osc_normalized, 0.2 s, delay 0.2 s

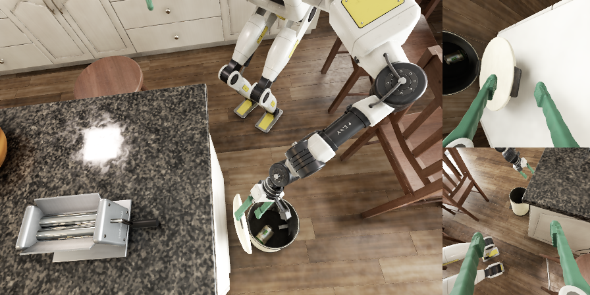R 407 -87 1088, 19 65 -73, 96 -27 1, 124. L 721 481 654, 56 -13 -82, 66 -53 53, 72. Camera 846 586 1566, -26 -36 -90, -65 75 -11

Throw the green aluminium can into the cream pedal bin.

[0.000, 0.001, 0.000, 0.000, 0.000, 0.000, -1.00, 0.041, -0.035, -0.097, 0.000, 0.000, 0.000, 0.15]
